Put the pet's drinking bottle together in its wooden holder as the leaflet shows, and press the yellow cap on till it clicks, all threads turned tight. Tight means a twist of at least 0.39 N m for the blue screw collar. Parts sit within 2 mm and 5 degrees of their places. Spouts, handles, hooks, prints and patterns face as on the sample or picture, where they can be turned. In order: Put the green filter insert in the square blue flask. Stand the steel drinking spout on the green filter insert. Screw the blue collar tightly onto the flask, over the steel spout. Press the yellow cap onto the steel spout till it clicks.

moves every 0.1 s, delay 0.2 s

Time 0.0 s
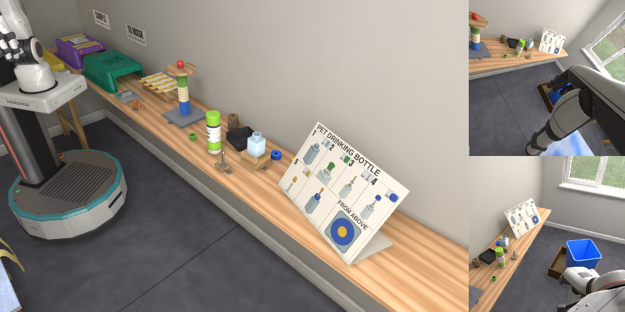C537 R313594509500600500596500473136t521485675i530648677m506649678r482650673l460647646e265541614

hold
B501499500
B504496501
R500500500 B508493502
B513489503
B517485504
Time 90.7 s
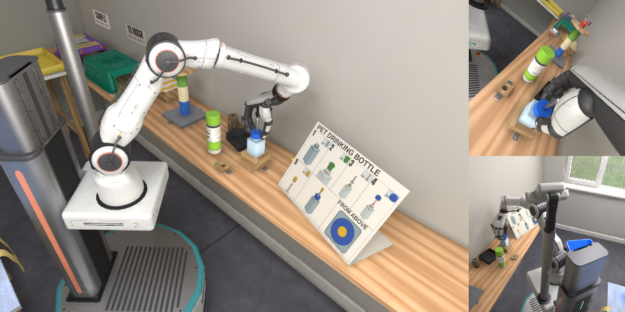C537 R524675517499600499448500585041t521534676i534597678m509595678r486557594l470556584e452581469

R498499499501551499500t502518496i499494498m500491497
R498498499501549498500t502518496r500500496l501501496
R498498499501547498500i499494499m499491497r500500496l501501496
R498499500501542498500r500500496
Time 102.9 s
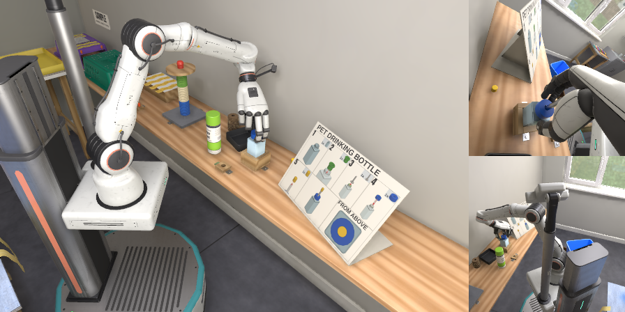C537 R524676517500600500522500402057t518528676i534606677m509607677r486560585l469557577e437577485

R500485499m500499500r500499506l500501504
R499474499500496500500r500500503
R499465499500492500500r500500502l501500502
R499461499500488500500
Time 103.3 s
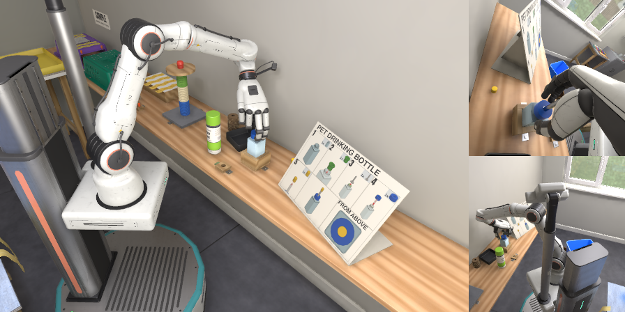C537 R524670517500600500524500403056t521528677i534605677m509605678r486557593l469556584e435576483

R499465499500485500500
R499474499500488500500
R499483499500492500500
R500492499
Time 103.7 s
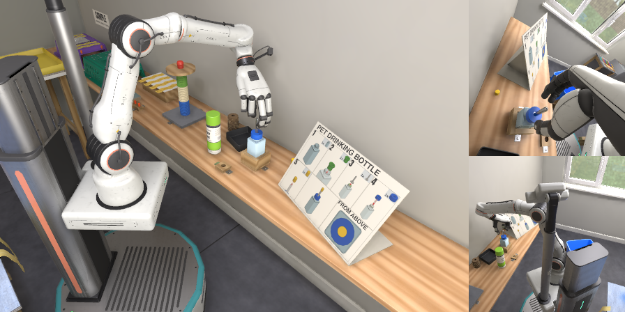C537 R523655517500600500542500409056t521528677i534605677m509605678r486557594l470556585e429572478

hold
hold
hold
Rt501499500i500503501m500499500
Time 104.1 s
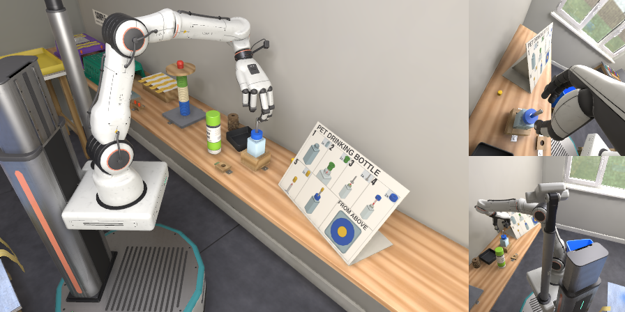C537 R524653517500600500544500410056t521528677i534605678m509605678r486557594l470556585e428571477

Rt500490502i497513503m499488495
Rt500474502i494523503m498468471
Rt501468500i491534499m499460444
Rt500468497i492529496m501473438
Ri494518495m502491462
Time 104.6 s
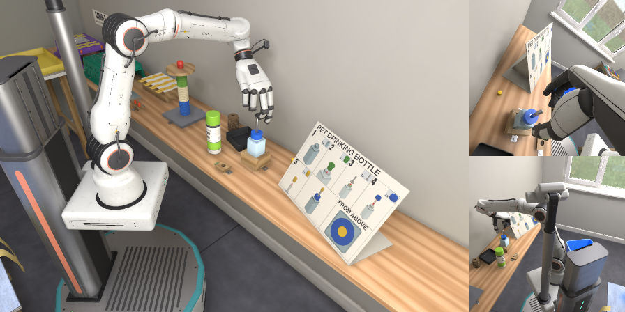C537 R524653517500600500544500410076t521504679i528631681m507571646r486557594l470556585e428571477

hold
Rm500500496
hold
hold
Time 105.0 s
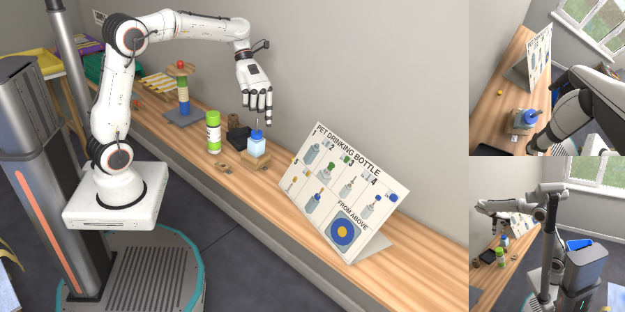C537 R524653517500600500544500410097t521485675i522644678m509562607r486557594l470556585e428571477

hold
R499496500500496500500t500510502i499498500
R499492501499491499500t500515502i499493500
R498487501497487498500t501517501i500492499
R498485500496485498500t500512500i500493499
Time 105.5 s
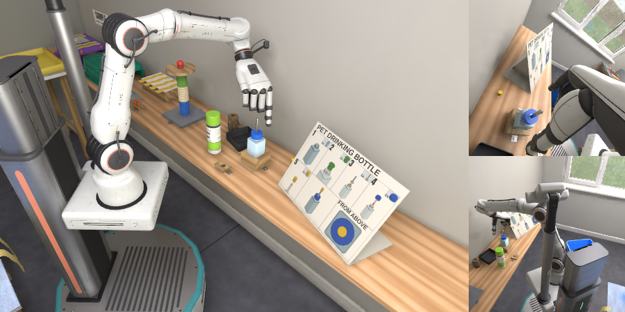C537 R524653517500600499548499412089t521490676i521639679m509562606r486557594l470556585e426571476

R499483500496483498500t500511500i500492500
R500483499496483498500t500513500i500488500
R502482498497483498500t500512500i500489500
R503483496497483498500t500510500i500490500
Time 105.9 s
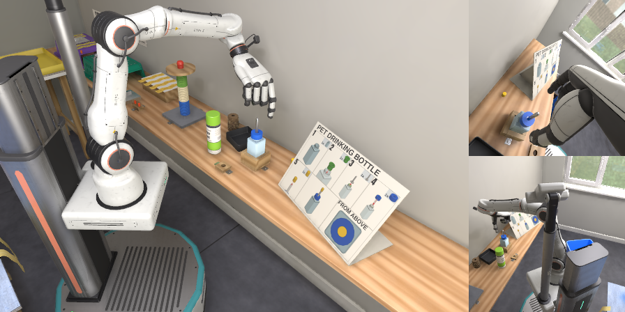C537 R524646518503600494567493426067t521508677i521629678m509562606r486557594l470556585e420569472

R503483495496482497500t500509500i500489500
R503483495496482497500t500509500i500489500
R504483494497483498500t500509500i500488500
R505484492497483498500t500509500i500488500
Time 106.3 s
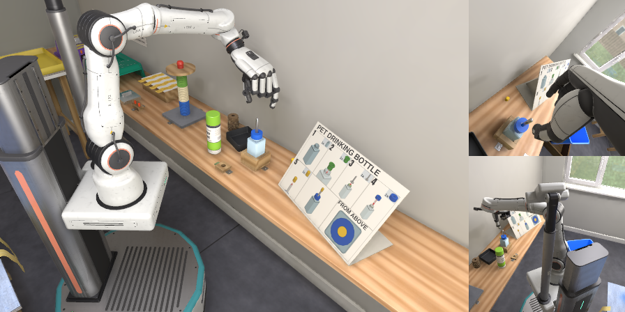C537 R525639516509599489584487447045t521521677i521614678m509562606r486557594l470556585e413567465

R506485491497483498500t500509500i500487500
R507485491496483497500t500510500i500487500
R508486490496483497500t500510500i500494500
R509487488497483498500t500504500i500495500
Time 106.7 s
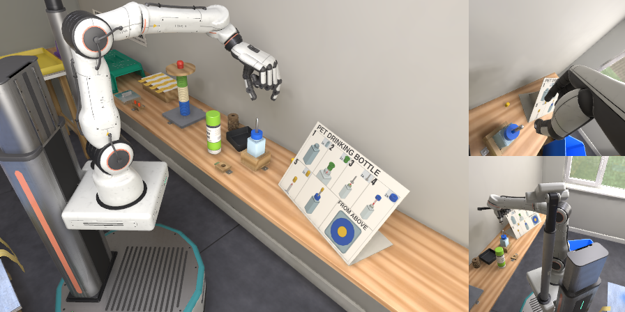C537 R529632513515598486595482475024t521534677i522597679m509562605r486557594l470556585e407566459

R511489487497483498500t500504500
R512491486497482498500t500502499i500494499r500500499l500500499
R512495486497482498500t501509498i501490497m500500496r500501496l500500497
R513499485497483497500t500501500i499500500m500500501r499500500l500499500
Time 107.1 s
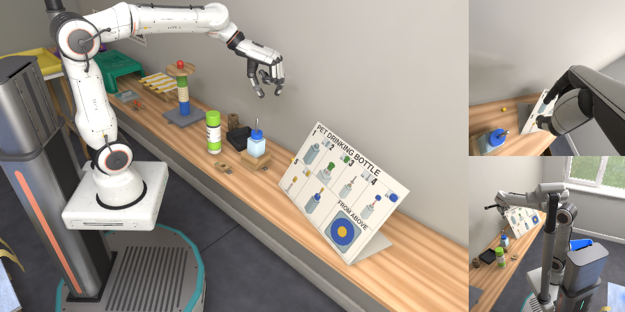C537 R534627508521597485598479502015t522541677i522591678m509562605r486557594l470556585e402566455

R514504486497483497500m500500501r500500501
R513509487497483498500i499505501
R513513489497483498500i500501500m499500500
R512516491497483498500m499500500
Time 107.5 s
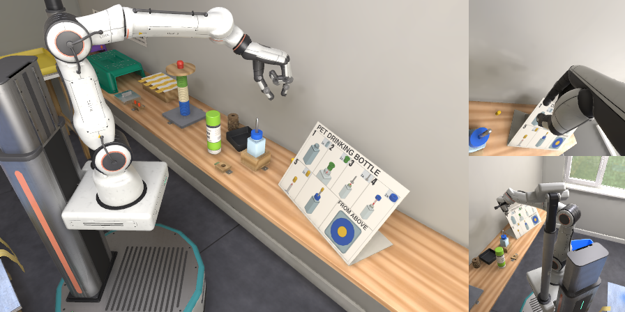C537 R540628503527595486594478525013t522542676i521591678m509562605r486557593l470555585e399566455

R510519494497484498500
R508519496498485498500i501501500
R507519497498486498500
R507519497498487498500m499500500
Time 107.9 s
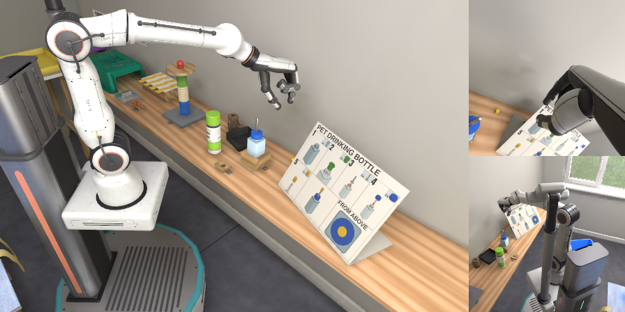C537 R545635501532594488584477549013t522542677i522591678m508562605r486557593l470555585e401566456

R506520499498488499500
R505520501498488499500
R505521502498487499500m499500500
R505522502498486498500
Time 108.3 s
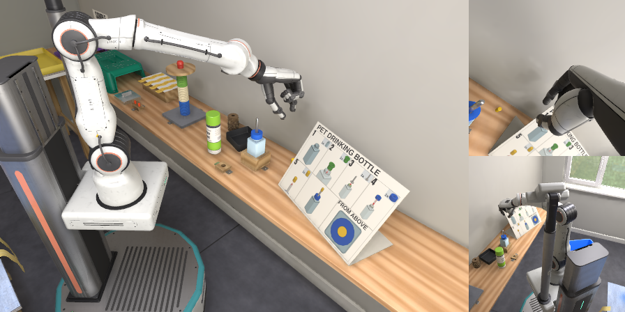C537 R548645500537592491571478567014t522542677i523591678m507562606r486557593l470555585e406566458

R506525503498485498500i501500500m499500500
R507528504497485498500
R508532506497484498500
R508536508497483498500m499500500
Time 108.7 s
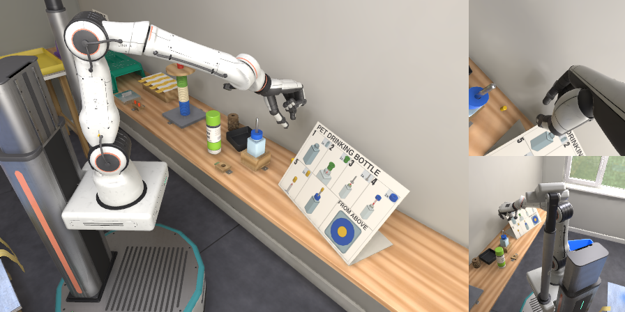C537 R551654501540591495557480580014t522542677i524591678m507562606r486557593l470555585e415567459

R508539510497484498500
R508541512497485498500i500501500
R509539512498488498500m499500500
R508535512499490499500i501501500
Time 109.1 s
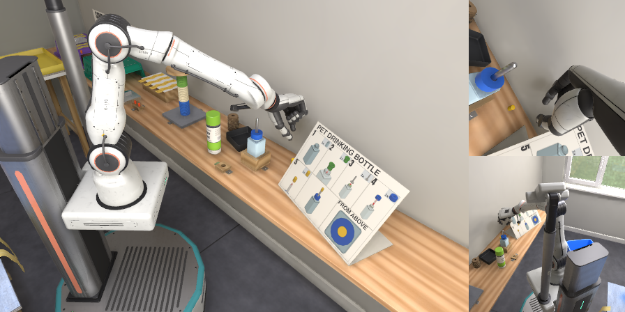C537 R555670506543590500536483592013t522542677i525590678m506562606r486557593l470555585e430570461

R507532512499492499500m499500500
R507529512499494499500m499500500
R506526511i500501500m499500500
R505523510500498499500m498499499
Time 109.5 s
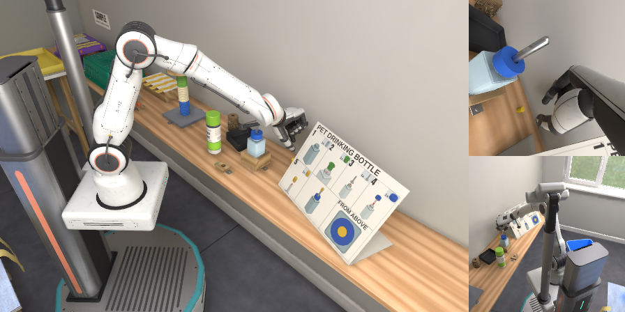C537 R559687512544590503522486597014t522542677i526591678m505562606r486557593l470555585e443575463

R504518508i501501500
R503512506500499499500
R501505503
Rm498500500
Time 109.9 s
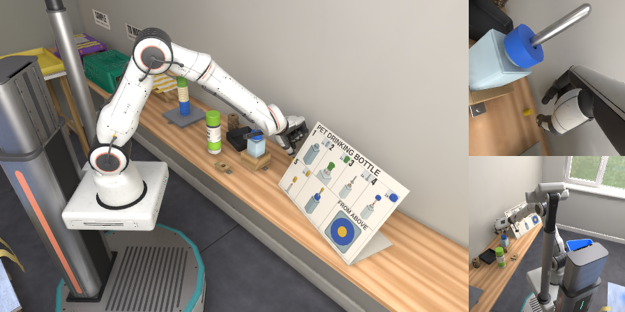C537 R561695516544590504520486597013t522542677i527590678m504562605r486557593l470555585e450579465

Ri501501500
hold
Rm498500500
hold
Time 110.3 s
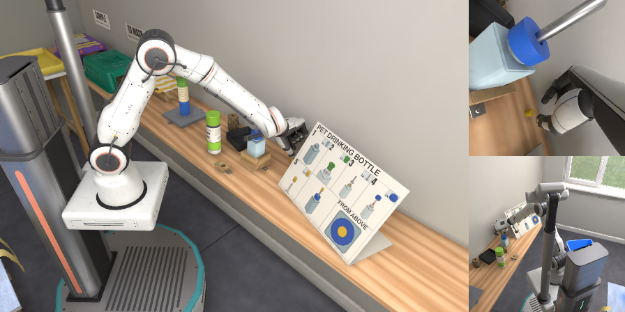C537 R562696516545589504519486597014t522542677i529591678m502562605r486557594l470555585e450579465

R500502499
R501507498
R501513498
R501518498
R500519499
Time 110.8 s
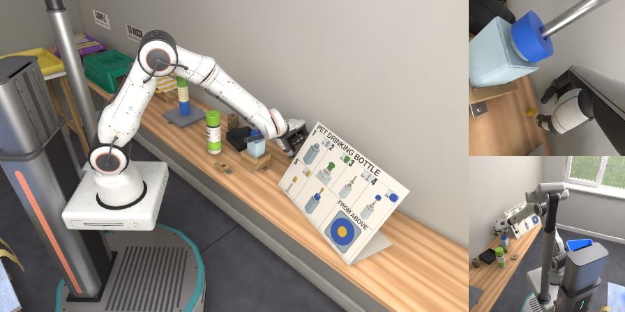C537 R562700516544589504519486597014t522542677i530591678m502562605r486557594l470555585e452580465

R500515499
R499509499
R499503499r499500500
hold
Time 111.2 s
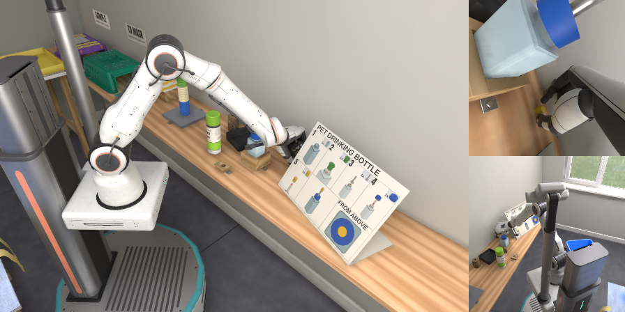C537 R562707516544589504519486597013t521542677i530591678m502562605r486557594l470555585e456583466

hold
Rt501505500i500501500
hold
Ri499502500
Rt500504500
Rt500504500i499502500
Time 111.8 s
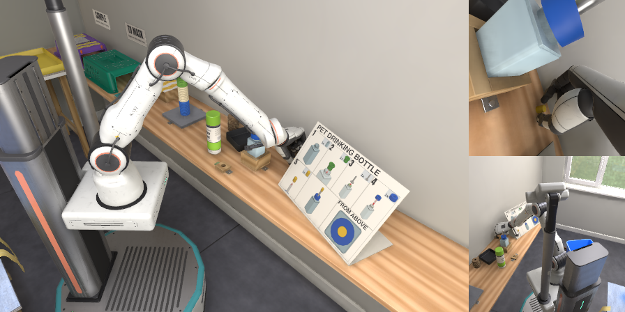C537 R562707516545589504519486597009t521546676i530592678m501562605r485557594l470555585e456583466

Rt500504500i499505500
Rt501504500i499506500
Rt501504500i499506500
Rt500504500i499506500
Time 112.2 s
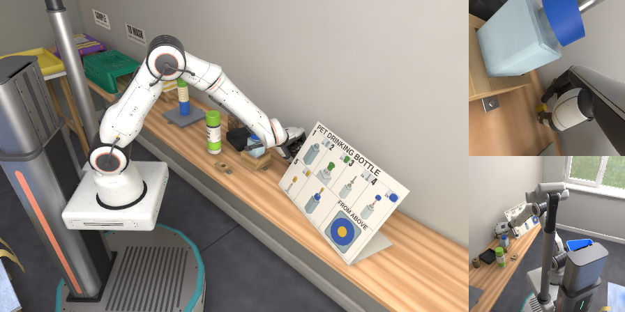C537 R562707516544589504519486597008t521550677i530596678m501561605r485557594l470555585e456583466

Rt500504500i499506500
Rt500504500i499506500
Rt500503500i499505500
Rt500503500i499504500
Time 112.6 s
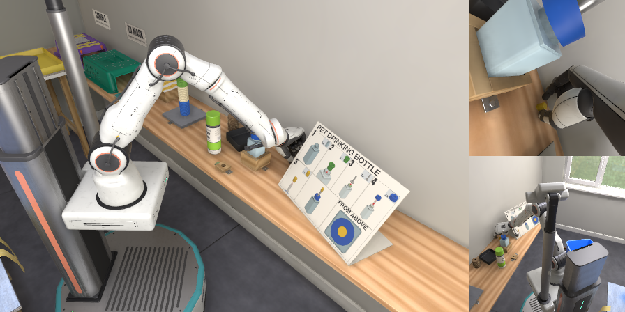C537 R562707516544589504519486597007t521556677i530606678m501561605r485557594l469555585e456583466

Rt500503500i500504500
Rt500501499i500499500m500500499r500500499l501501499
Rt500501500i499501500m500501500r499500500l501501500
Rt500501500i499498500
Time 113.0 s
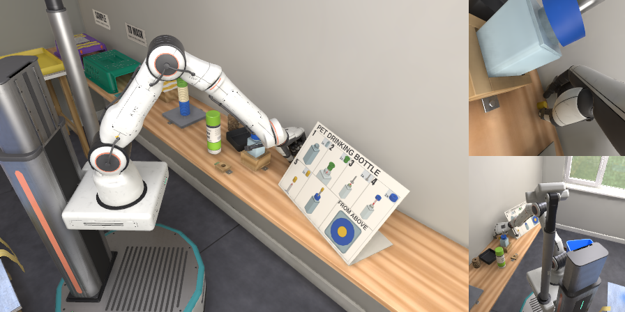C537 R562707516544589504519486597006t521559677i529610678m501562605r485557594l470555585e456583466

Rm500500501r500500501
hold
Ri499498500
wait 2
Rt500498500i499503500
Rt500502499i499499500m500500499r500500498l501500499
Rt501506498i500494500m500499496r500500496l501500496
Ri500492499m500499495r500500496
Rt500505498m500499495r500500496l501501496
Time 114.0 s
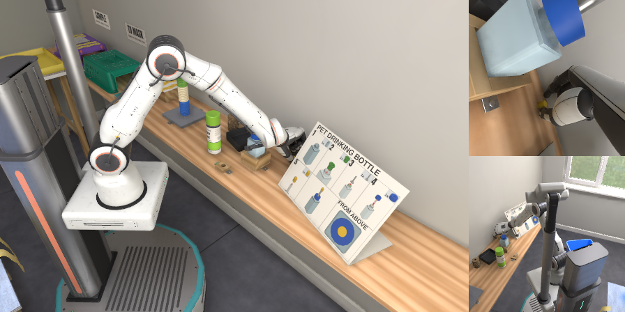C537 R562707516544589504519486597002t522561676i528609678m501561604r485557592l470556583e456583466

Rt499496502i498501500m500501504r500500503l500500503
Ri497500501
Rr500500504
Ri498498500
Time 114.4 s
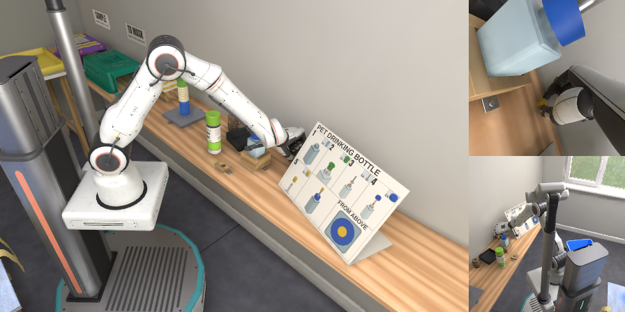C537 R562707516544589504519486597001t521561676i527607678m501561604r485557593l469556584e456583466

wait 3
Rt501502499i499499500m500501501
Rt501506498i499496499m500501498r500501497l501500497
Rt500499500i498497500m500501501r500500501l501500500
Ri498498500r500500501
Ri498498500
hold
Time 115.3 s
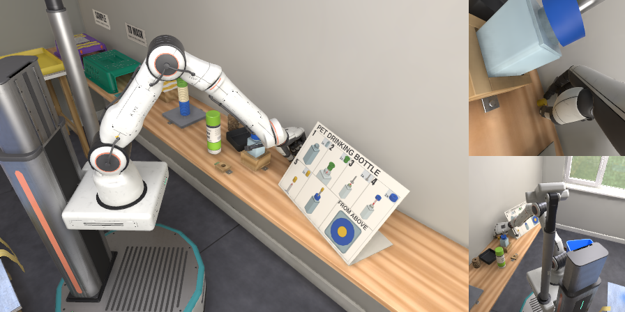C537 R562707516544589504519486597003t521560677i526608678m502560604r485557594l469556584e456583466

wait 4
Ri499500500
Rt501504498i499496499m500501499r500500498l501500498
Rt501507497i499493499m500500496r500500496l501501496
Rm500499495
Rm500499495r501500496l501501496
Rm500500495r501501496l501501497
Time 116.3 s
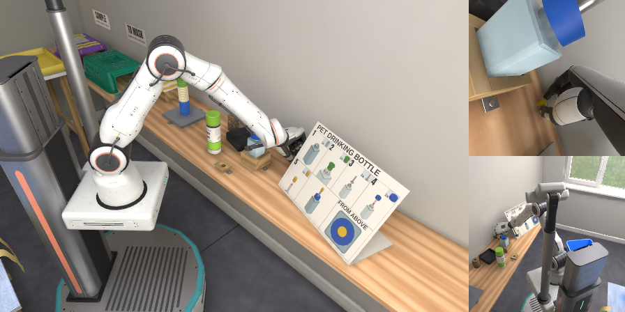C537 R562707516544589504519486597000t522566674i525603677m502560600r485557590l470557581e456583466

Rt500499500i499499500m501500495r500501496l501501497
Rt499497501i498502500m502500496r500501496l500501497
Ri498503500m503502498r500501497l500501497
Rm503503500l500500499
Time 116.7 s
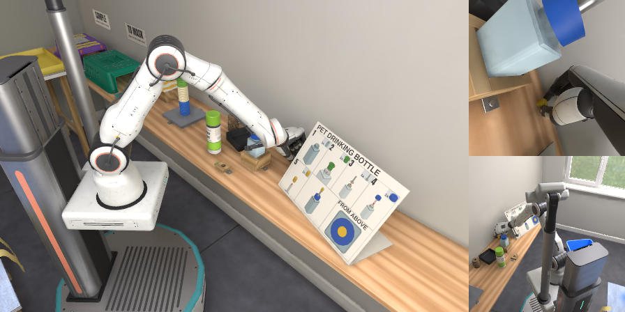C537 R562707516544589504519486597000t522564674i524603677m504560594r486558584l469558576e456583466

Ri499500500r500501500
Rt500501500m502501500r500501500
Ri500498500r500501499l501500499
Rt500503499i500497500m501500498r499501498
Rt500496502i499500501m501499512r500498510l501497509
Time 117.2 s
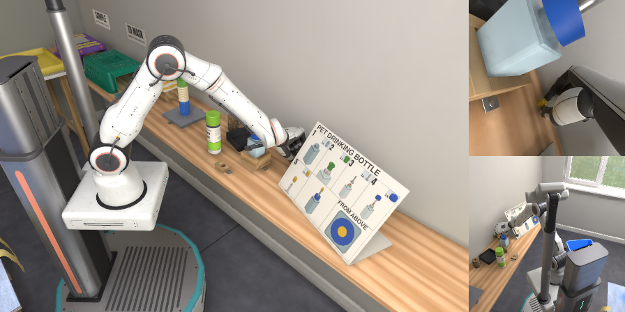C537 R562707516544589504519486597000t522564675i522603677m507563594r486559584l469558576e456583466

Ri499498501
Ri499497501
Ri500495500
Ri500494500
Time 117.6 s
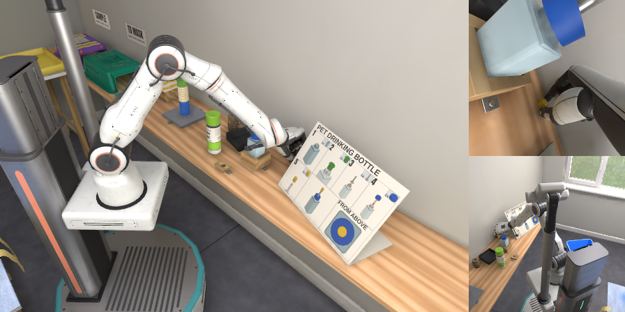C537 R562707516544589504519486597000t521560677i522602678m508561605r486557593l470555584e456583466

Ri500493500
Ri499494500
Ri500493500
Ri500493500
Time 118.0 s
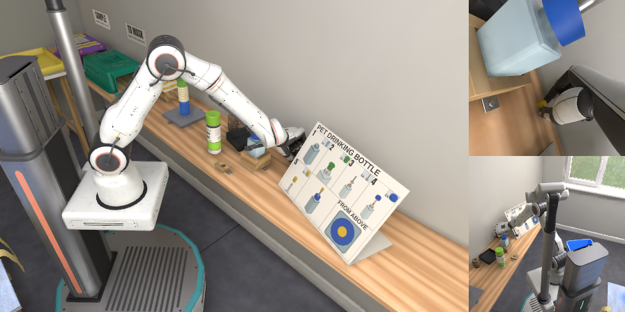C537 R562707516544589504519486597000t521560677i522595679m508561605r486557593l470555585e456583466

Ri500495500
R499499501t500499500i500498499
R500499502t500491500i500500499
R500500504t500484500i499503499
